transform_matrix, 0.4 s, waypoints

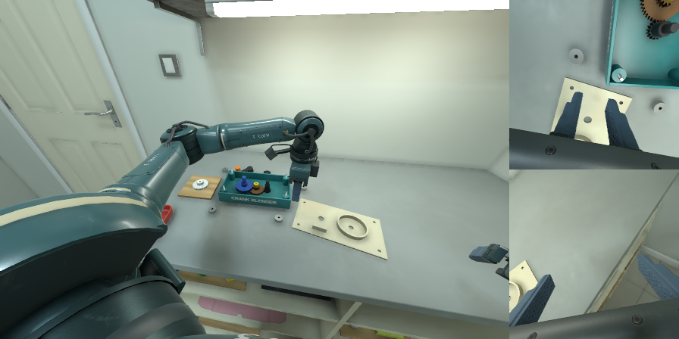R 451 -203 153, 69 -18 -70, -26 -97 -1, 110. L 482 200 95, 1 -1 -100, 94 35 0, 31. Base. Head 39 34. Camera 99 55 441, 65 52 -56, 62 -78 0
right matrix: 0.676 -0.262 0.688 0.451 -0.194 -0.965 -0.177 -0.203 0.711 -0.014 -0.704 0.153; gripper: 0.110
left matrix: -0.349 0.937 0.008 0.482 0.937 0.349 -0.009 0.200 -0.011 0.004 -1.000 0.095; gripper: 0.031
base: 0.000 0.000 0.000
head: 0.673 0.589

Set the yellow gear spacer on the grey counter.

left matrix: -0.494 0.869 0.005 0.492 0.869 0.494 -0.012 0.361 -0.013 -0.001 -1.000 0.084
head: 0.671 0.588
